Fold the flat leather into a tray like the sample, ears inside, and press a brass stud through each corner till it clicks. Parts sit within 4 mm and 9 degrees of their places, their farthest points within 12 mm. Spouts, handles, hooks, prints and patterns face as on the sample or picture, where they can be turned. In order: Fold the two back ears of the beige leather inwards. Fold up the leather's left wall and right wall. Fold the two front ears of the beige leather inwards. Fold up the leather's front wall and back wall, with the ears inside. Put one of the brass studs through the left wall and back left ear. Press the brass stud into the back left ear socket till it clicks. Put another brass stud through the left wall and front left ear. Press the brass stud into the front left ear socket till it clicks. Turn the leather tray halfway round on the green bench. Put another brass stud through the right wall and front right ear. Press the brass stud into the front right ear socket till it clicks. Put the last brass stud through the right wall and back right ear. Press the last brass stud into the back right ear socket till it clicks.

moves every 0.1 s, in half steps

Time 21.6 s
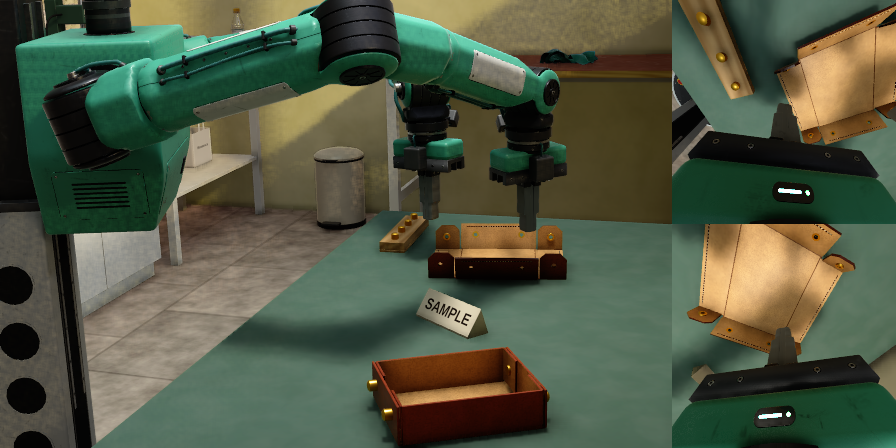C515 R577608632501600503594498533000e506526570 L536609654501600497579497439000e512539747

R602502529494588503500 L474504463504410504500
R594510527496584502500 L476516469504418504500
R567538521498558502500 L481542478502448502500
R537564510498528500500 L486564485500480500500
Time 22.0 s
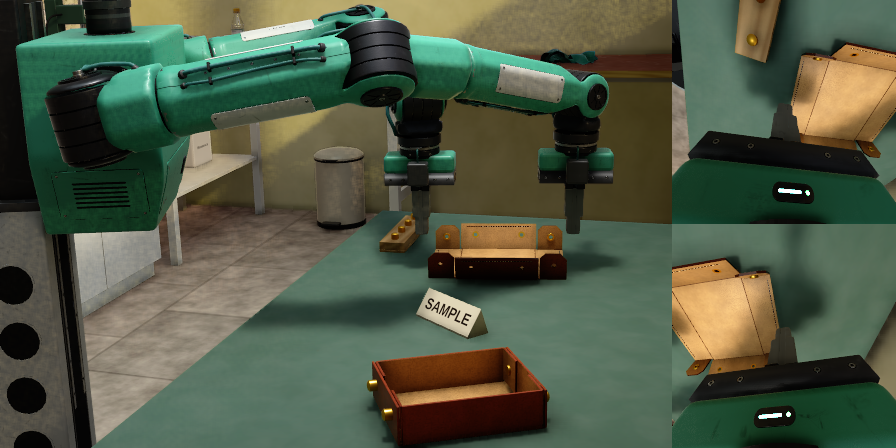C515 R593612637499600501599501486000e513536592 L532613649500600500598500481000e514539738

R514570502 L491564493e506532483
R504556500 L496550496
R498538500 L498534500500500500500
R496522500 L498520500
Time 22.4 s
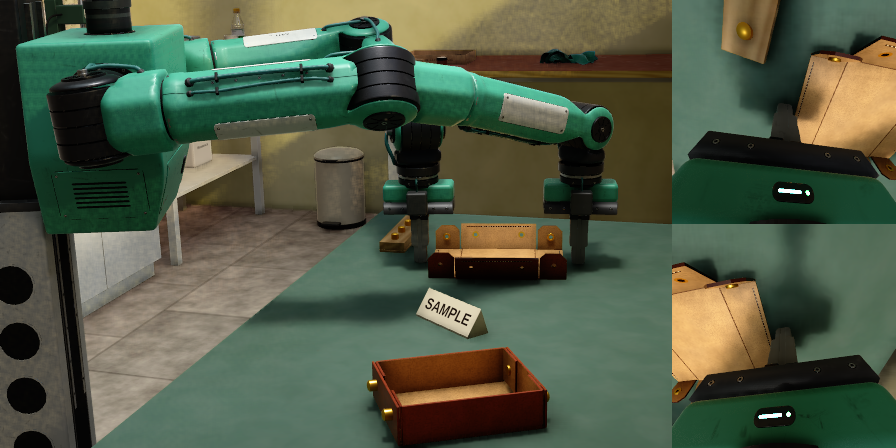C515 R595625637500600500598500483000e514545596 L532625648500600500598500482000e515545736

R496510500 L498508500
hold
hold
hold
R486500500 L506502499
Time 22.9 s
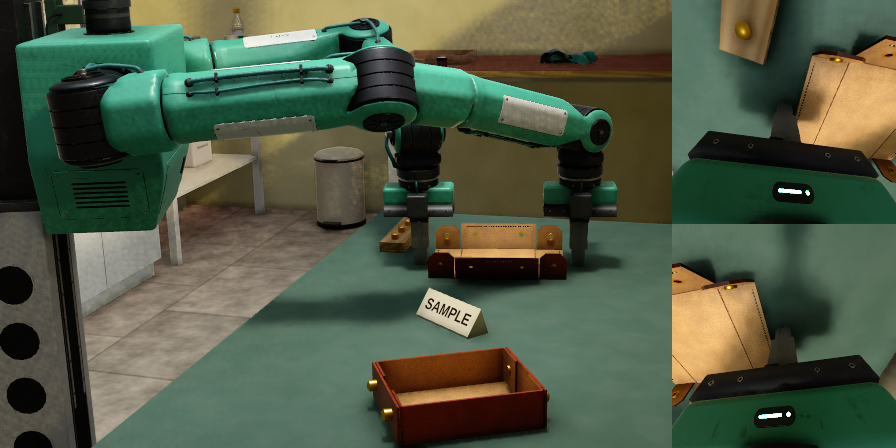C515 R595625637500600500598500483000e514546596 L532626648500600500598500482000e515545736

R478500501 L514502498
R480500500 L516502496
R488498501 L512500497
R492492503 L508494499
